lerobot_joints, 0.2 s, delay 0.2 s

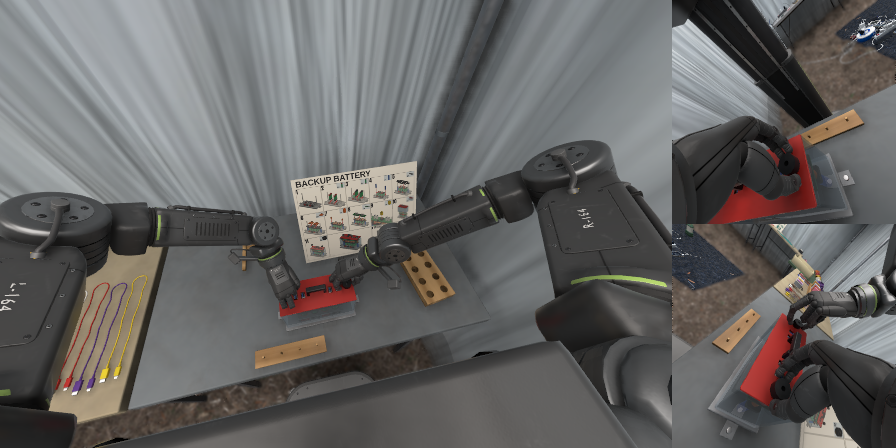R joints 87 42 -133 113 75 -13 -12, 371 -93 145, 0 1 -100, 10 99 1, 27, tips 9 20 104, 21 60 105, 5 60 104, -8 36 47, -18 35 43. L joints 84 23 -125 90 126 -60 -114, 370 77 145, 1 0 -100, 94 34 1, 27, tips 12 -19 104, 20 -59 105, 6 -60 106, -8 -36 48, -18 -35 44. Torso joints 870. Base. Camera 127 -15 753, 59 -12 -80, -19 -98 0
{"right_j1.pos": 87.0, "right_j2.pos": 42.2, "right_j3.pos": -133.4, "right_j4.pos": 113.1, "right_j5.pos": 75.2, "right_j6.pos": -13.1, "right_j7.pos": -11.8, "right_grip.pos": 34, "right_thumb_x.pos": 9.0, "right_thumb_y.pos": 20.2, "right_thumb_z.pos": 104.1, "right_index_x.pos": 20.6, "right_index_y.pos": 60.1, "right_index_z.pos": 105.5, "right_middle_x.pos": 5.3, "right_middle_y.pos": 59.7, "right_middle_z.pos": 104.2, "right_ring_x.pos": -8.1, "right_ring_y.pos": 36.0, "right_ring_z.pos": 47.0, "right_little_x.pos": -18.3, "right_little_y.pos": 35.0, "right_little_z.pos": 42.7, "left_j1.pos": 83.9, "left_j2.pos": 22.6, "left_j3.pos": -125.0, "left_j4.pos": 89.7, "left_j5.pos": 126.2, "left_j6.pos": -60.1, "left_j7.pos": -113.5, "left_grip.pos": 34, "left_thumb_x.pos": 12.3, "left_thumb_y.pos": -19.4, "left_thumb_z.pos": 103.8, "left_index_x.pos": 20.5, "left_index_y.pos": -58.5, "left_index_z.pos": 105.2, "left_middle_x.pos": 5.9, "left_middle_y.pos": -60.0, "left_middle_z.pos": 105.8, "left_ring_x.pos": -8.3, "left_ring_y.pos": -35.5, "left_ring_z.pos": 48.3, "left_little_x.pos": -18.2, "left_little_y.pos": -34.8, "left_little_z.pos": 43.6, "t1.pos": 870.4, "forward.pos": 0.0, "left.pos": 0.0, "turn_left.pos": 0.0}

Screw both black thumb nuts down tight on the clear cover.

{"right_j1.pos": 78.9, "right_j2.pos": 38.3, "right_j3.pos": -118.2, "right_j4.pos": 99.6, "right_j5.pos": 117.5, "right_j6.pos": -43.8, "right_j7.pos": -83.9, "right_grip.pos": 36, "right_thumb_x.pos": 11.5, "right_thumb_y.pos": 18.4, "right_thumb_z.pos": 104.7, "right_index_x.pos": 20.6, "right_index_y.pos": 60.6, "right_index_z.pos": 105.5, "right_middle_x.pos": 5.3, "right_middle_y.pos": 58.8, "right_middle_z.pos": 104.5, "right_ring_x.pos": -8.1, "right_ring_y.pos": 35.0, "right_ring_z.pos": 50.0, "right_little_x.pos": -18.3, "right_little_y.pos": 34.0, "right_little_z.pos": 45.2, "left_j1.pos": 84.1, "left_j2.pos": 33.9, "left_j3.pos": -126.3, "left_j4.pos": 100.5, "left_j5.pos": 124.3, "left_j6.pos": -36.3, "left_j7.pos": -85.1, "left_grip.pos": 36, "left_thumb_x.pos": 12.3, "left_thumb_y.pos": -18.6, "left_thumb_z.pos": 104.6, "left_index_x.pos": 20.0, "left_index_y.pos": -59.5, "left_index_z.pos": 105.2, "left_middle_x.pos": 5.8, "left_middle_y.pos": -59.4, "left_middle_z.pos": 105.8, "left_ring_x.pos": -8.3, "left_ring_y.pos": -34.5, "left_ring_z.pos": 53.1, "left_little_x.pos": -17.7, "left_little_y.pos": -33.2, "left_little_z.pos": 47.5, "t1.pos": 870.4, "forward.pos": 0.1, "left.pos": 0.0, "turn_left.pos": 0.0}
